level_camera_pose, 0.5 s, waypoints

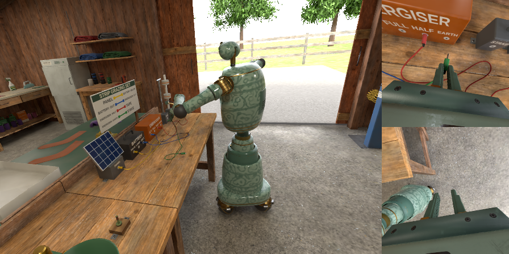R 313 503 1998, -22 97 5, 21 0 98, 28. L -223 579 1526, -47 87 16, 33 0 94, 10. Base. Camera 669, -4 40 92, 100 9 0
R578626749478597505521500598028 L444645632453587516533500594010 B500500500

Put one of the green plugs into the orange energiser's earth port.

L438653634452587512525500597000
